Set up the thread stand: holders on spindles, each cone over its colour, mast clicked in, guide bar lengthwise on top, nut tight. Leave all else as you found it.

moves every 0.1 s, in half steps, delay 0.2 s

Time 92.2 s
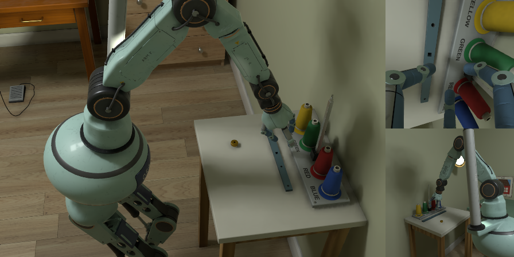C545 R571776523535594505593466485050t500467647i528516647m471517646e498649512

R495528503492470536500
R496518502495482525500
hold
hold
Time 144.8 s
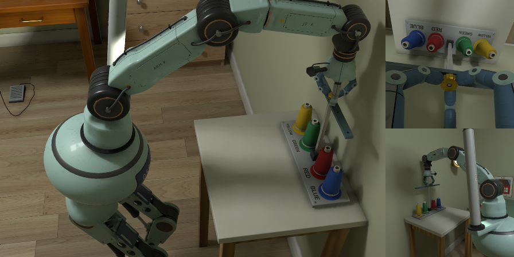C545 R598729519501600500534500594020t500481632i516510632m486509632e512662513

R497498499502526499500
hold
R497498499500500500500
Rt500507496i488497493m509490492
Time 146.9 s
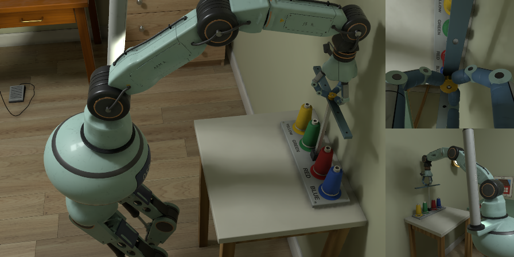C545 R598729519500600500596500472018t500483631i515503631m489514632e512662513

Ri477504486m512474482
R498498496500506500500
R498498496500528500500
R496498497500546500500i477505486m512473481
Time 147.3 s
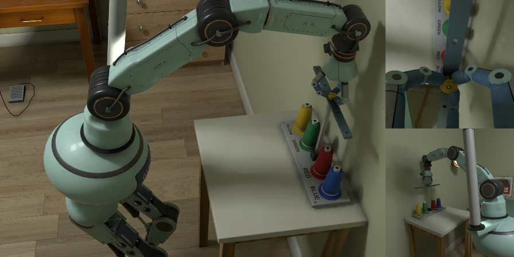C545 R598729519500600500596500471018t500483631i515504631m489514632e512662513

R496498497502536499500
Ri483497488m511473482
Ri490491491m509474483
Rt500517488i497484493m511477484
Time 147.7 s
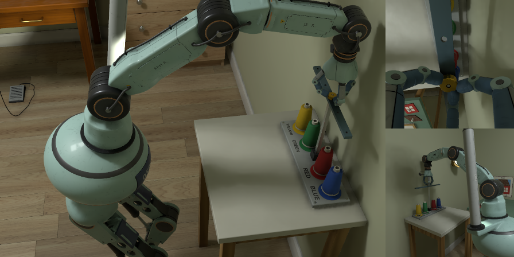C545 R598730518500600500587500451018t500481631i505516630m491512631e512662513

Rt500518489i501484500m517488485
Rt500514492i501492502m514491489
R504498507t500505497i501498500m505497496
R506502506500496500500t500499499i501501499m499501499
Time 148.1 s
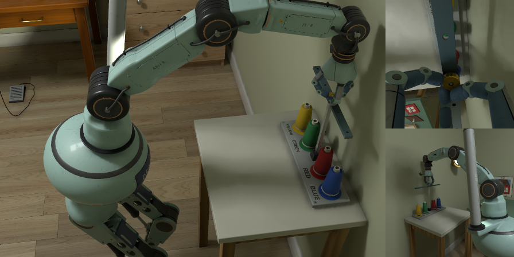C545 R598729518501600501587500450014t500483632i495513622m486499631e511662512

R507502505500482500500t500497499i503502499m497502499
R506502506500466500500t500495499i506503500m496503499
R504502503498450501500t500492501i518503507m493508500
R501500502500438500500t500492502i523502511m494511501
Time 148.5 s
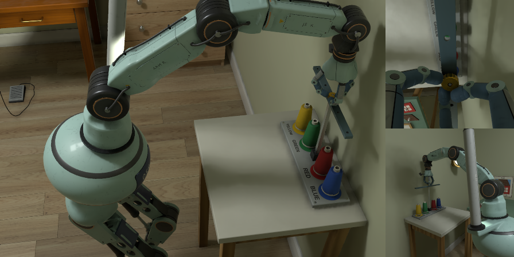C545 R598729518501600501591500458019t500480632i496514621m482500631e512662512

R501502502500432500500t500498501i525502512m497511501
R499504503500434500500t500502500i524502511m500506501
R500508504499458503500i525499511m502502501
R500508504499484503500i519497508
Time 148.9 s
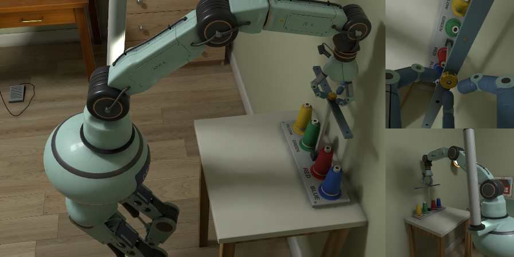C545 R599728518501600500600499501032t500474633i511516625m477512632e512662512

R501502502500496500500i499496500
R499498498i491497498
Ri489497497
Rt500504500i497499498m505497500
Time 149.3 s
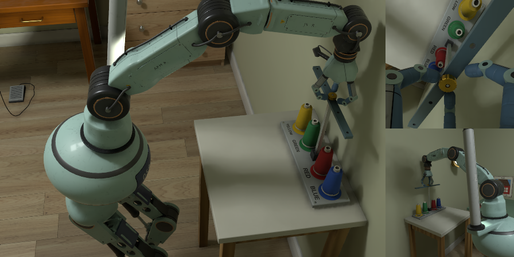C545 R599730519500600500599499514038t500476633i529515635m479512633e512663513

R498498501i494496498
R496496500i495496499m505497500
R496496500500502500500t500497500m505497499
Ri495497500m505497500
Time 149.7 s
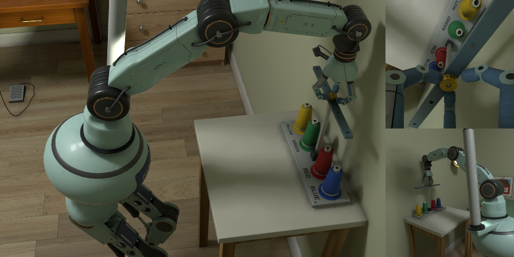C545 R598729519500600500599500514028t500479633i522513633m483510633e512663513

Ri495497500m500500499
R498500501500506500500
R498500501500536500500t500504499i496498498m505497497
R500500500500570500500t500510495i489493491m514492491
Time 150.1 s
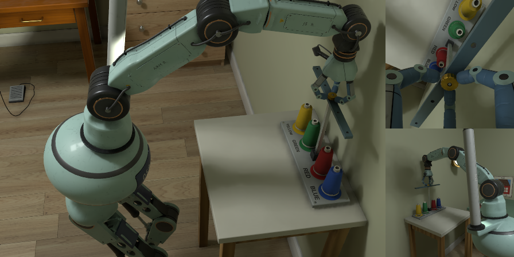C545 R598729518500600500599500513025t500476633i516510633m484509633e512662513

R500500500500586500500t500516491i482489484m521487483
R497500499500582500500t500514491i480490483m522486481
R496498500500552500500t500513492i479492484m519484482
R496498502500520500500i478494484m517482483
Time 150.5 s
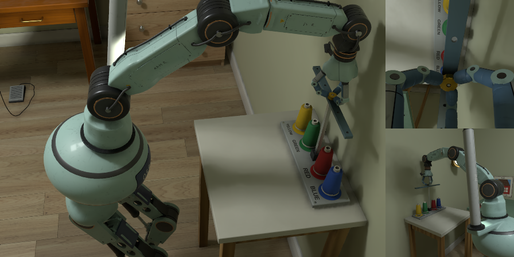C545 R598729518500600500593500464020t500481631i517505631m488512632e512662513

Ri477495484
Rm515481483
R498498501499506498500i476496484m515480483
R498498501499526498500
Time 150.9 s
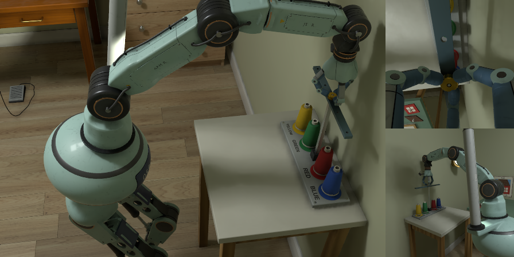C545 R598729518500600501587500451020t500481631i518504631m490513632e512662513

R498498501500544500500
R498498501500534500500i476498484m514478483
hold
Ri476501485m513476483
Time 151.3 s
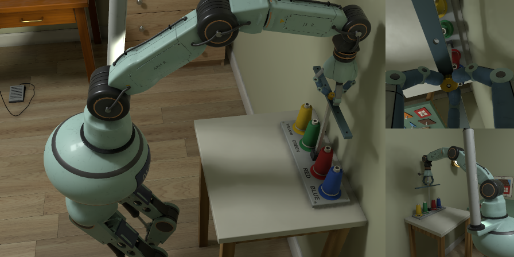C545 R598729519500600501576500435020t500481631i517502631m491514632e512662512

hold
Rt500510494i481498488m512481486
Rt500503498i493500497m505494497
Rt500499500i501500500m499500500
R496498500498500501500t500497500i503502500m497501500
R497496499498498501500t500495501i504503500m495501500
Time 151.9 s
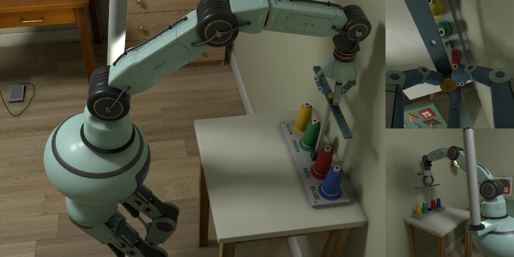C545 R599729519500600501574500433019t500481631i517502631m491515632e512662513

R497482499t500487502i515512503m481507503
R490466498t500486507i517516508m474506507
R466468496500488500500t500488507i511513507m481503507
R441480491500476500500m491499504
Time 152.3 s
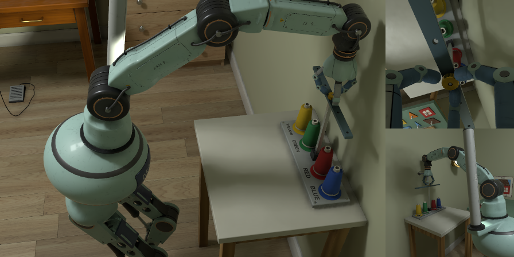C545 R598727518500600500574500433032t500475632i523506632m485518633e512662513

R425488488500470500500i499502501m499498501
R420492486500468500500t500498501
R418496487500466500500
R421496488500466500500t500499500
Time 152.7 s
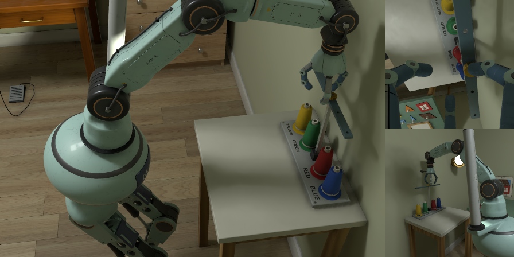C545 R589723517500600500581500442061t500463639i534518639m466520639e501651511

R431496489501470502500
R441498491501476502500
R466498496499486503500
hold
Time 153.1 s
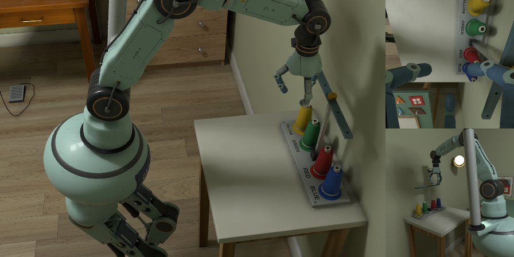C545 R570722514501600500594499466061t500462639i533518639m467520639e486640509

R503500501500500500500
hold
R500500500
hold
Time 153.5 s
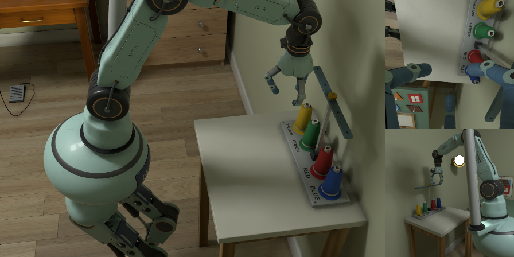C545 R566722514501600500596499472061t500462639i533518639m467520639e482638509

hold
hold
hold
hold
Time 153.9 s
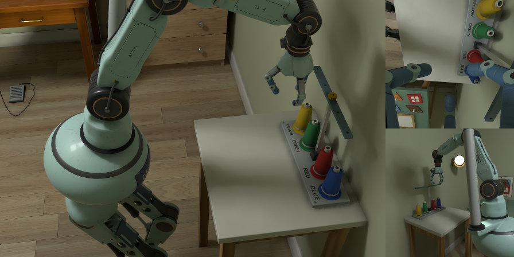C545 R566722514501600500596499472061t500462639i533518639m467520639e482638509

hold
hold
hold
hold
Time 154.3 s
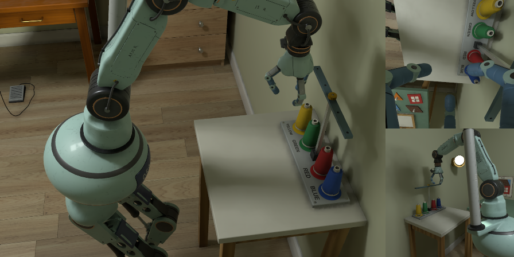C545 R566722514501600500596499472061t500462639i533518639m467520639e482638509

done
